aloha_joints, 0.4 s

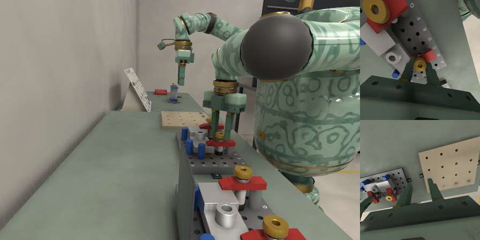R joints 134 45 -119 118 139 -92 92, 422 -200 188, 0 0 -100, 0 -100 0, 40. L joints 93 32 -94 132 116 -107 -1, 327 96 70, 0 0 -100, -71 71 0, 30. Torso joints 308. Base. Camera 514 703 269, -10 -96 -25, -99 9 6
[1.620, 0.561, -1.638, 2.306, 2.029, -1.868, -0.011, 0.28, 2.338, 0.782, -2.072, 2.061, 2.417, -1.614, 1.612, 0.36, 0.308, 0.000, 0.000, 0.000]

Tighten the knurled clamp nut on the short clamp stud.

[1.499, 0.558, -1.516, 2.304, 2.072, -2.023, -0.861, 0.00, 2.339, 0.784, -2.072, 2.062, 2.418, -1.614, 1.612, 0.36, 0.308, 0.000, 0.000, 0.000]
